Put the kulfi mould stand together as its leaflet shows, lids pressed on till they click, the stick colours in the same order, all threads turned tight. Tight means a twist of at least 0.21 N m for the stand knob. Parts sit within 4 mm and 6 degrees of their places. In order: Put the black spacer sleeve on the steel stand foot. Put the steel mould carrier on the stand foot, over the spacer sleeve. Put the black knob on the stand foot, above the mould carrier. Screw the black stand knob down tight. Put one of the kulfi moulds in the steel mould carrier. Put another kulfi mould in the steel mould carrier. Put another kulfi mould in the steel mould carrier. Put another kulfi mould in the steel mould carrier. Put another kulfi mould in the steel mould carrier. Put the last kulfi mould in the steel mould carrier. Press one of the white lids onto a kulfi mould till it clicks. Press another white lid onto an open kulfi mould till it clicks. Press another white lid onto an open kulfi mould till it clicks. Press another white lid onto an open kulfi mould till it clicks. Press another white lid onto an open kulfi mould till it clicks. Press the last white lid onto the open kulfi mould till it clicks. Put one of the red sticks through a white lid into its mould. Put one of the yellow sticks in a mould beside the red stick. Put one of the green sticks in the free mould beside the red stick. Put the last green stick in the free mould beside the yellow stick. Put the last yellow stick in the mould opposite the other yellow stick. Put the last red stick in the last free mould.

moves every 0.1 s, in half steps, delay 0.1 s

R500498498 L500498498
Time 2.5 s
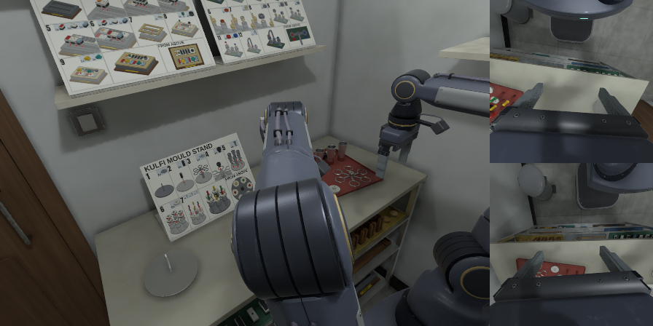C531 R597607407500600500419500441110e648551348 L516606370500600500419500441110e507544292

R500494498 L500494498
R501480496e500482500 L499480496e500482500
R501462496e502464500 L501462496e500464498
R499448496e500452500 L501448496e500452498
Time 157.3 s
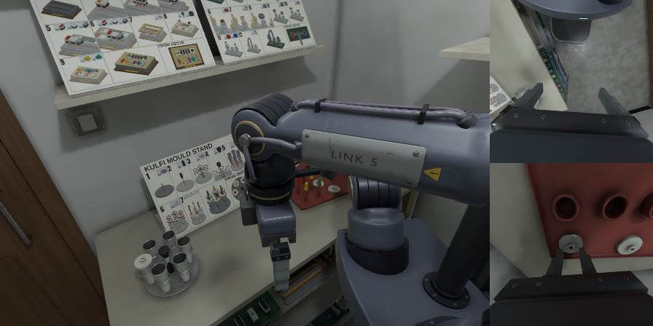C531 R602673560486595527411500454030e591596471 L504590325500600500510500401110e567528277

R500508498500500500470
R500502500500504500500
hold
R501498498500504502500
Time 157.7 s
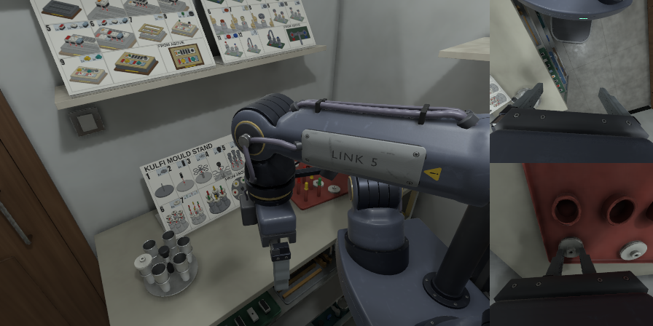C531 R602676560486595527411501454024e591598472 L504590325500600500510500401110e567528277

hold
hold
R499496496
R499478494
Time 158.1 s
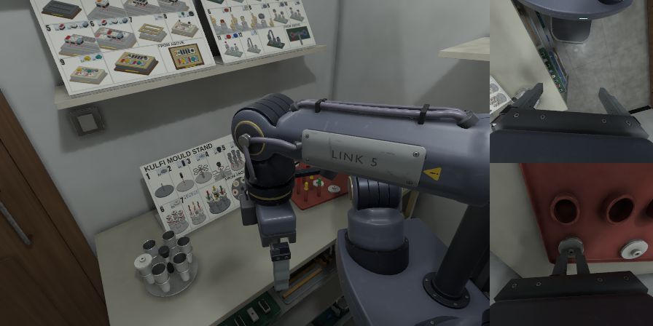C531 R602676561486595528411500455015e591597472 L504590325500600500510500401110e567528277

R494456491
R477426475500498500500
R456408453
R432412430500496500500
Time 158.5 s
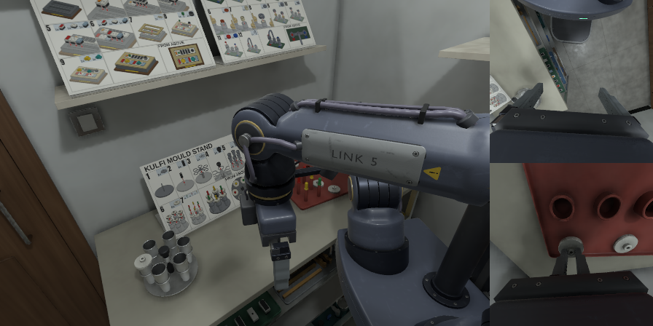C531 R600669558486595528411500455015e589588470 L504590325500600500510500401110e567528277

R413432414
R402452402498496500500
R402468400498496499500
R399480399498494500500
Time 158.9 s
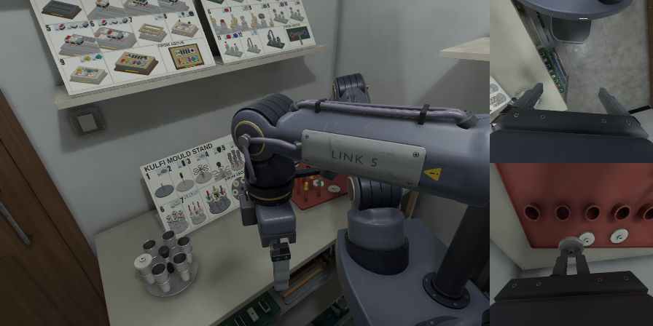C531 R584654543486595528412500453015e579561459 L504590325500600500510500401110e567528277

R397484397498494500500
R399490399498496500500
R397492397498496500500
R395494398498496500500
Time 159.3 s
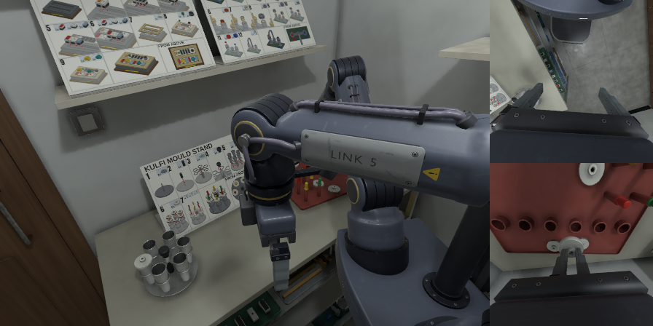C531 R563651522485595527413501450015e571546445 L504590325500600500510500401110e567528277

R395494400498496500500
R398496401500494500500
R396496402500494500500
R394494404
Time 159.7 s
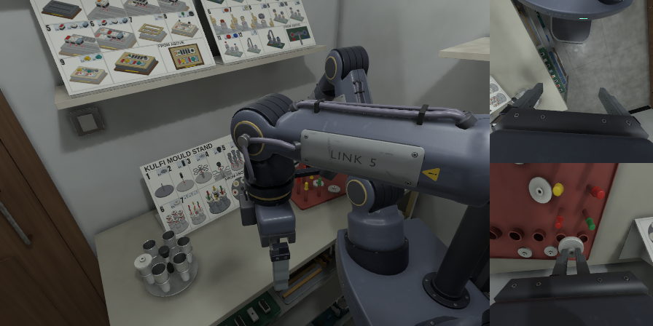C531 R542650502484595526415500447015e566538434 L504590325500600500510500401110e567528277

R394494404498496500500
R392494403
R394494404500496502500
R395494406500496502500
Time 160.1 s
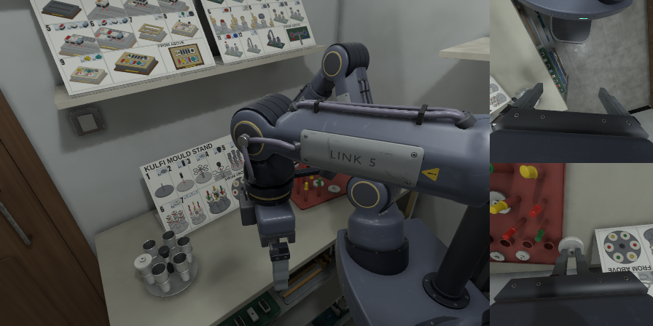C531 R519649482483595525417500445015e562535427 L504590325500600500510500401110e567528278

R391494405500494500500e464504488
R391494407e456508490
R391494409500496502500
R389494408499496502500
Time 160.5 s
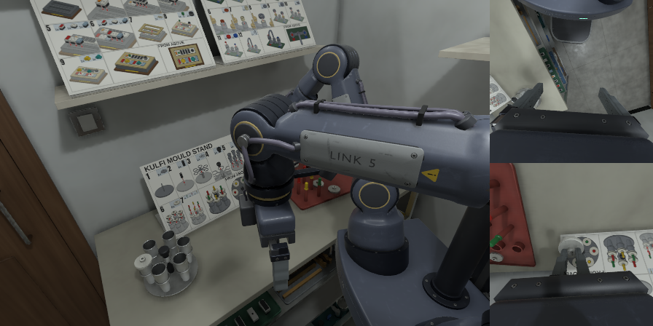C531 R497648464483595525419501442015e555535424 L504590325500600500510500401110e567528278

R390494409499496502500
R387494408500496500500
R390494411500496500500
R388494410500494502500
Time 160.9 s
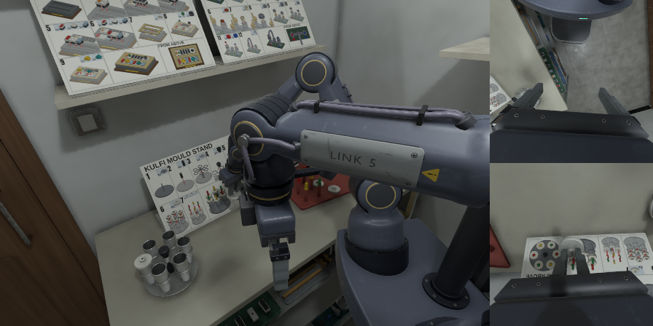C531 R474648445482595525420500440015e542538419 L504590325500600500510500401110e567528277

R388494412
R389494414500496502500
R386494412500494500500
R384494411
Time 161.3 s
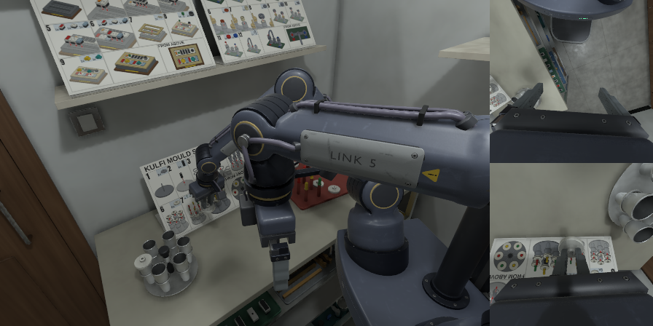C531 R451647428481595524422500437015e526545411 L504590325500600500510500401110e567528277

R389494416500496502500
R391494417499496502500
R397494422500494502500
R422496441
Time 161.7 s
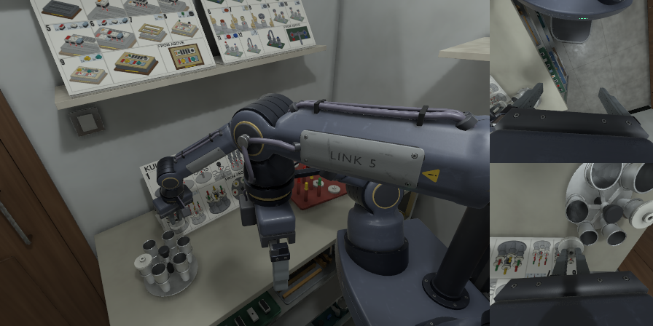C531 R427646410480595523424500435015e511558401 L504590325500600500510500401110e567528277

R447496459
R475496483
R492496494
hold
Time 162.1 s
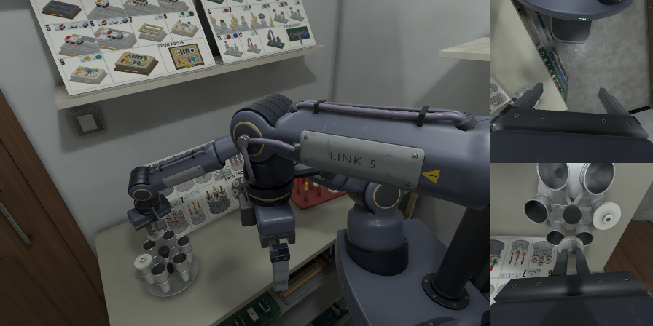C531 R415646401480595523425500434015e503569395 L504590325500600500510500401110e567528277

hold
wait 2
R504498501
R506498501
hold
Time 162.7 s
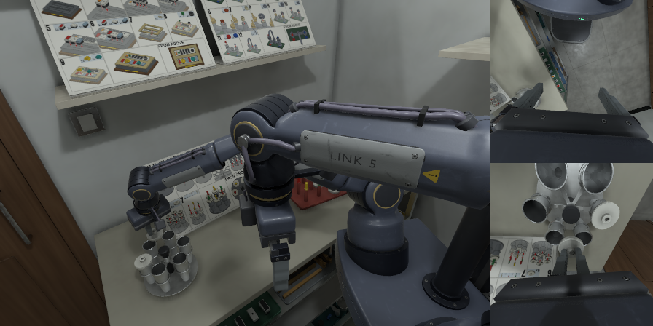C531 R415646401479595523425500434015e503569394 L504590325500600500510500401110e567528277

hold
hold
R491500490
R481504480
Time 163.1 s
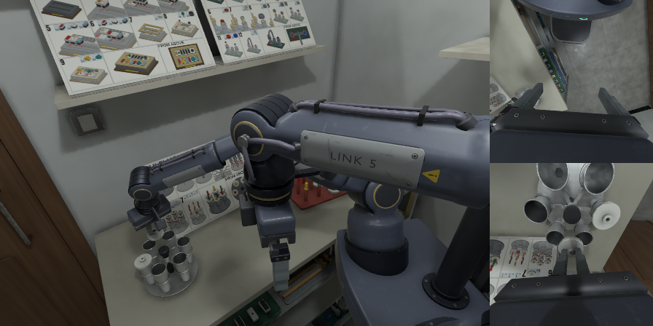C531 R415646401479595523425500434015e503569395 L504590325500600500510500401110e567528277

R475516473
R478524477
R486526485
R497520495
